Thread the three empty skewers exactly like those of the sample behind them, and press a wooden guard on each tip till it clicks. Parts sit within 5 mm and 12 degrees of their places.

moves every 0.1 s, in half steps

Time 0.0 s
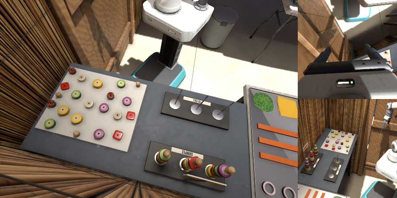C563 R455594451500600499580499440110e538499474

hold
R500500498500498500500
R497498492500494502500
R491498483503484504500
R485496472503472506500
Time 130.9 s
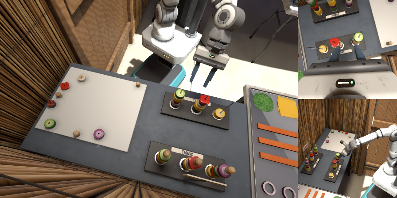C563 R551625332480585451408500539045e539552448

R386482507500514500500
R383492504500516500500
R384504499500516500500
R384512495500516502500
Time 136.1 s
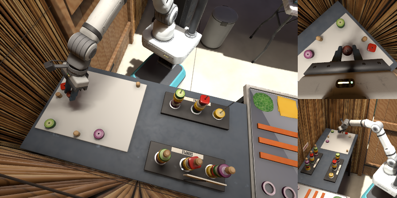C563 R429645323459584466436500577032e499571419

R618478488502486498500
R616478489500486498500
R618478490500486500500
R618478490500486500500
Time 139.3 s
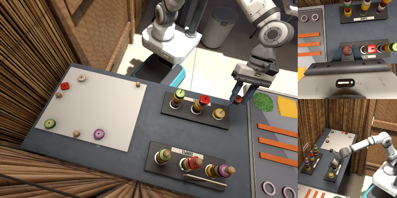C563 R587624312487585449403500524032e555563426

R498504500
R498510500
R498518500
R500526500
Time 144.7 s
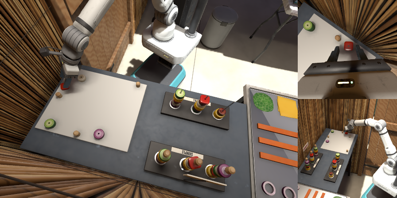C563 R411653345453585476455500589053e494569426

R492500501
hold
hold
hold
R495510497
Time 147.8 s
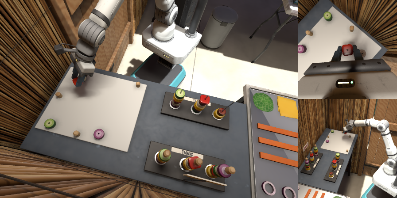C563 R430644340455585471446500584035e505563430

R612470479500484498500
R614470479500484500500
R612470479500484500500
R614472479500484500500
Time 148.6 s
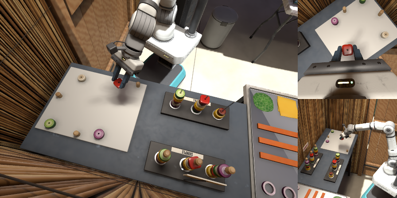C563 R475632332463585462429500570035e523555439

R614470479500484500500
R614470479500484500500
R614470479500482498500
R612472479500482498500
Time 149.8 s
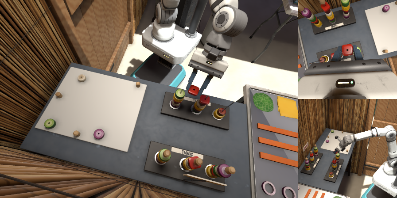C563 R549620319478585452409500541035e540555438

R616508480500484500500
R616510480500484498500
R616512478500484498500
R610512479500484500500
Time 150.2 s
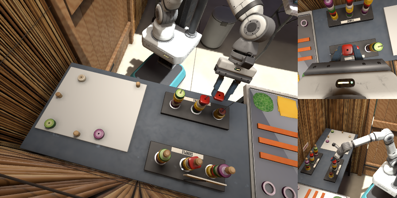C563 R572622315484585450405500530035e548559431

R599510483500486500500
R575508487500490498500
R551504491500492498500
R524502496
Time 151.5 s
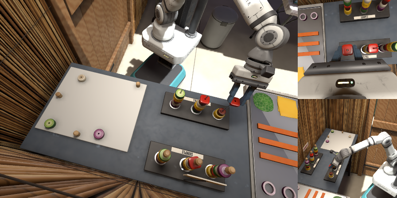C563 R586627312488585449403500523035e555563426

R500546500
R500566500
R500578500
R500574500
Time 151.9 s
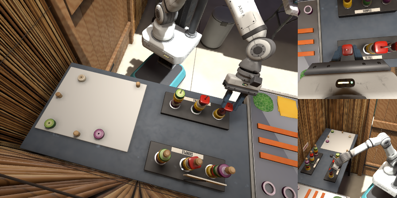C563 R586639312488585449403500524035e555564424

R500562500
R500540502
R500526502500500500512
R500510500
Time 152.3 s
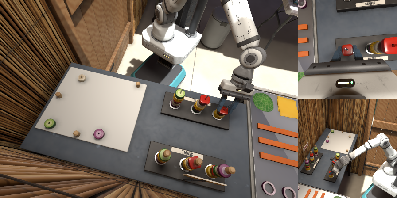C563 R586649313488585449403500524036e557566422

hold
hold
hold
hold
R504488513
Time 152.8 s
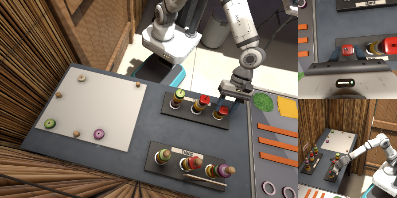C563 R586649313488585449403500524047e557566421

R507474529
R510454549
R508444558500500500505
R484442551500502500500
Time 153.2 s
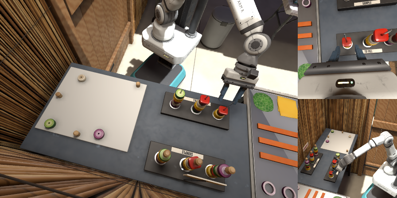C563 R588641321488585448403500524047e555561429

R455446536500506500500
R420452522500510500500
R401452515500512500500
R390452510500512500500
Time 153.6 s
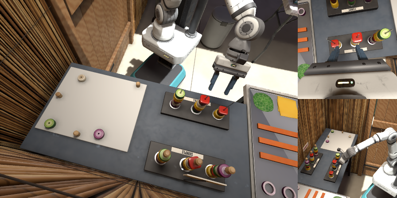C563 R572629327485585449405501530052e547556439

R388456509502512502500
R385464505502510502500
R385472501500510500500
R382482496500510500500
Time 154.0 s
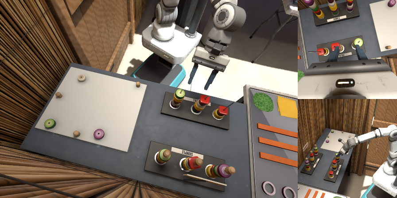C563 R548622327481585451407501537052e540553444

R381492492500512502500
R380502488500514502500
R382510485500516500500
R383518481500516500500
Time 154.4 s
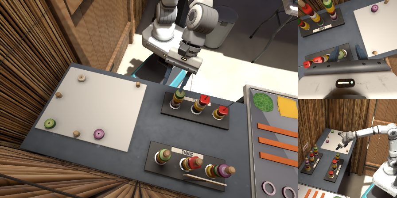C563 R524623324477585453411501546052e535553443

R385524479500514502500
R385528477500512502500
R387528477500512500500
R387530477498512500500
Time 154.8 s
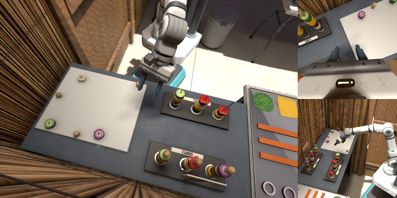C563 R501629319473585456415501553052e529555436

R387530479498512502500
R387528479500512502500
R387528477500512500500
R387528477500512500500
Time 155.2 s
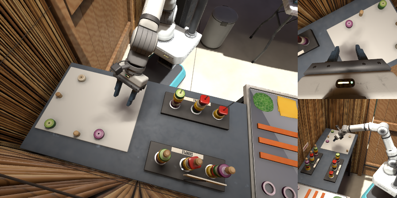C563 R478635315469585458420500560052e521560427

R387528477498512502500
R387528477498512502500
R387528477500512500500
R385528477500512500500
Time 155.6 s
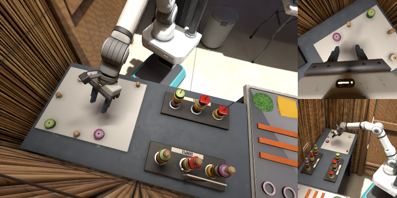C563 R455641310465585461425500566052e511567418

R387528479500512500500
R387528479500512502500
R387528477498512502500
R387530477498512502500
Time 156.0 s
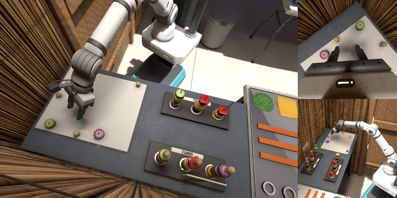C563 R432647305462585464431500572052e499579408

R387528479500510500500
R393526479500510500500
R401524480498510500500
R426518484498508502500
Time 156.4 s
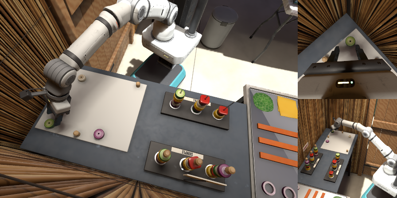C563 R411652301460585466436500577052e486598400

R450510490500506502500
R477504496
hold
hold
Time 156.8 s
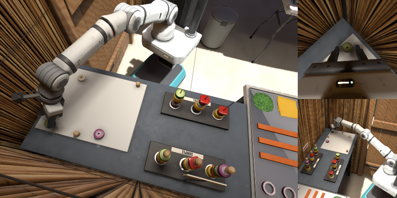C563 R406654300459585467438500578052e482607397

hold
hold
R495508495
R490518489498500500497
R488534488
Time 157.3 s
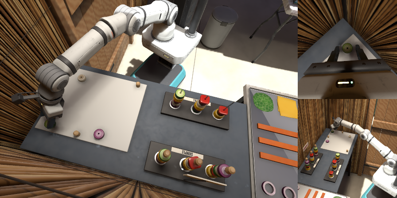C563 R405655299459585467438500578052e481610396

R490536491
R495530495500500500497
R498520498
R500512500500500500497
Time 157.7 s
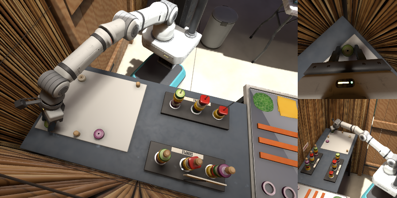C563 R404661297459585467438500578046e480614394

hold
R500500500500500500497
hold
R500498500500500500497
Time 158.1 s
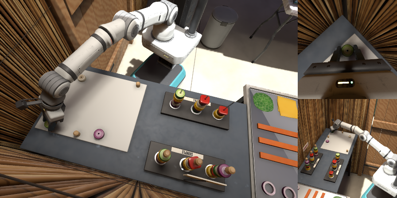C563 R404662298459585467438500578040e480614394

hold
hold
R505484507500500500497
R513466516
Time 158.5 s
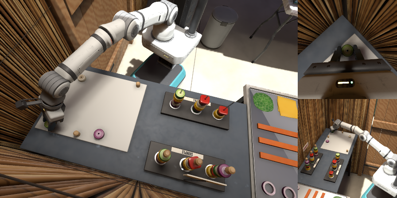C563 R404662298459585467438500578038e480613395

R527442526
R543434529
R571440523500494500500
R596456514500490500500
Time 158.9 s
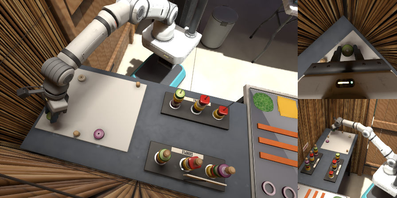C563 R413650303459585466437500577038e487595401

R611470508502486500500
R614476505502488500500
R614476505500488500500
R616478505500488498500
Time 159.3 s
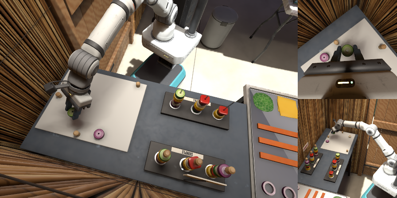C563 R435644304462585463430500572038e500580408

R614478505500488498500
R614478503500488500500
R614478503500488500500
R616478505502488500500
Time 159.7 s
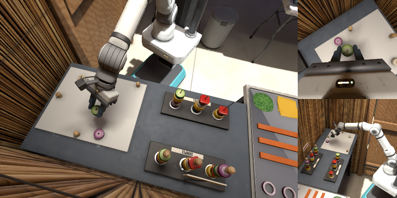C563 R459640305465584460424500566038e511570414

R614478505502486498500
R614478505500486500500
R614476505500488500500
R616478503500488500500
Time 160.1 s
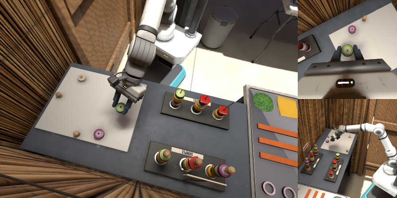C563 R482636306468585457419500559038e521564420

R614478503500488498500
R614478505500488498500
R614478505500488498500
R614480505502488500500
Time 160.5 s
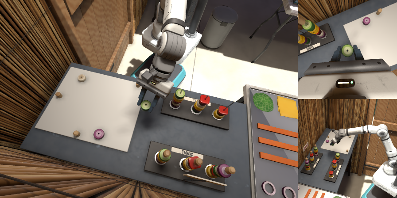C563 R505631307473585454414500551038e529561425

R614478505500488500500
R614476503500488500500
R614478505500488500500
R614478503500486498500
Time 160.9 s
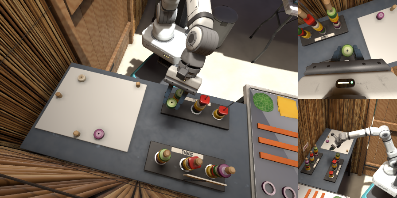C563 R528627308476585452410500544038e536559428

R614478505500486498500
R614478505500486500500
R616482505502484500500
R618484504500482500500
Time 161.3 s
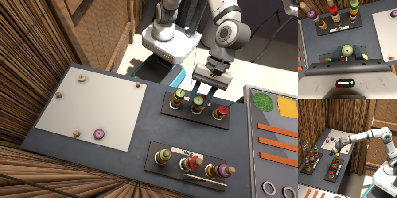C563 R552623310481585450406500535038e543559429

R616490505500486500500
R615496507500490500500
R609504506500492498500
R598508506500492498500
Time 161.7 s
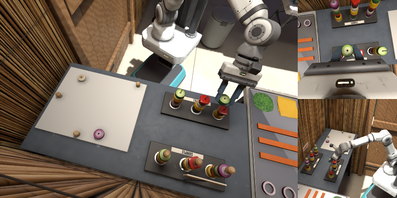C563 R572621311485585449404499528038e550561427

R574510506500494498500
R549508504500496500500
R522504500
R508500501500498500500
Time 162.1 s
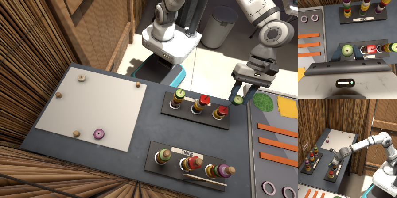C563 R586623312487585449403500524038e555563426

hold
hold
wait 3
R498500500
hold
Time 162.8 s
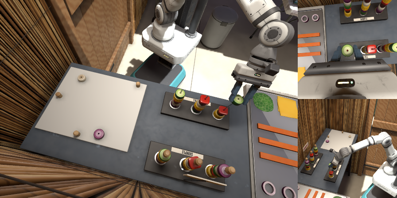C563 R586623312487585448403500524038e555563426

hold
hold
R500504500
R500510502
R500520502
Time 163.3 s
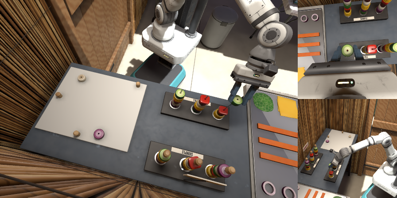C563 R586625312487585448403500524038e554563426

R500528500
R500546500
R500564500
R500578500
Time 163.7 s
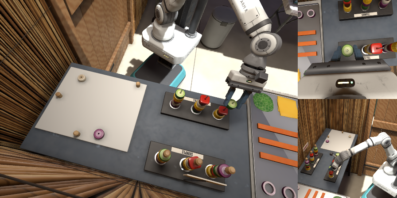C563 R586633312487585448403500524038e555563425

R500576500
R500558500
R500534500500500500512
R500516500
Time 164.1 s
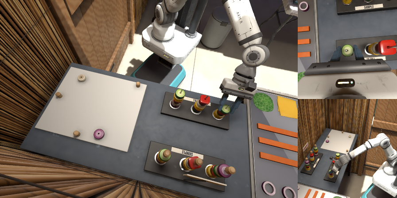C563 R586646312487585448403500524044e556565422

hold
hold
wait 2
R504486513
R507474527
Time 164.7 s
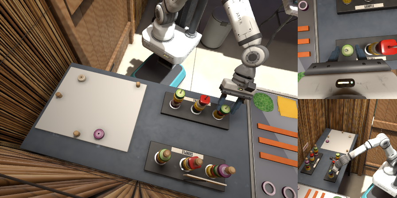C563 R586645313487585449403500524050e556565423

R510456549
R506448560
R486454561500504500500
R457470556500508500500
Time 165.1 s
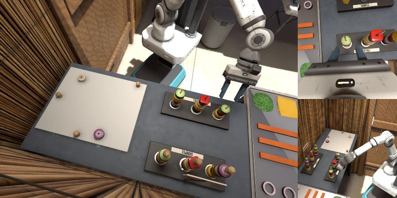C563 R587636324487585448403500524050e553559433

R425488551502514500500
R403496553502516500500
R393500551500516500500
R390502547500516500500
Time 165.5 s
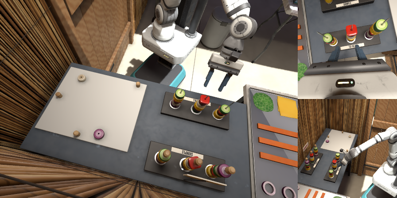C563 R569635334482585450406500534050e545554444

R388506543500514500500
R387508539500514500500
R384508536500516502500
R386510531502520502500
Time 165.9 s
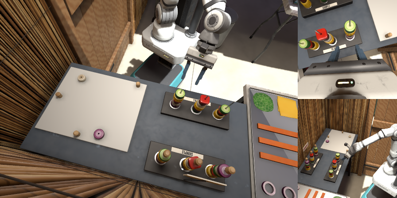C563 R546636342477585452410500543050e538551453

R383514526502522500500
R382514522500522500500
R381516518500522502500
R383516516500520502500
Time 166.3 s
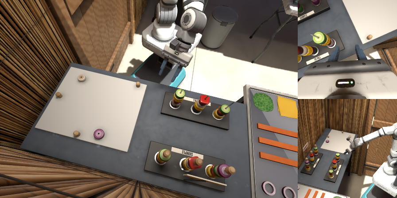C563 R522639346470585456417500556050e534550456

R383518514500518500500
R383516514500518500500
R383516514500518502500
R383516514500518502500
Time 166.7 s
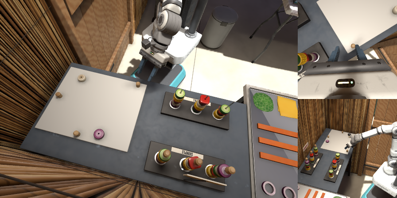C563 R498642349465585460425501566050e530550454

R381518514500518502500
R383516514500518502500
R383518514500518502500
R383516514500518500500
